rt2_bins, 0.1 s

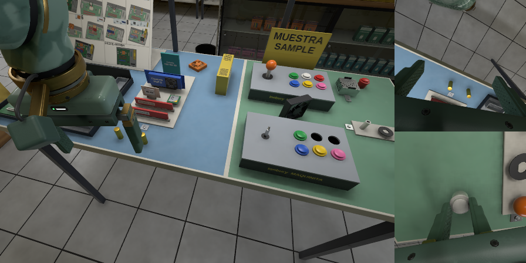R 426 -585 40, 1 0 -100, 99 -17 1, 28. L 350 160 202, 0 0 -100, 0 100 0, 110. Base. Camera 165 0 463, 63 0 -77, 0 -100 0

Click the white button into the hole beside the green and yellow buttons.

0 128 128 128 128 128 128 189 128 128 128 128 128 128 0 128 128 128
